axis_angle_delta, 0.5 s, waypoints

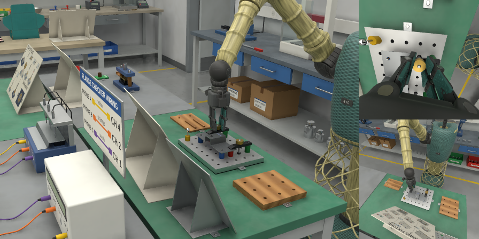R 766 -184 86, 1 2 -100, -97 26 0, 24. Camera 1745 1141 753, -48 -80 -37, -86 51 1

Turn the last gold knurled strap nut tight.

position: 0.0 0.0 0.1; rotation: -0.04 0.05 -1.00 7.1; gripper: 0.0
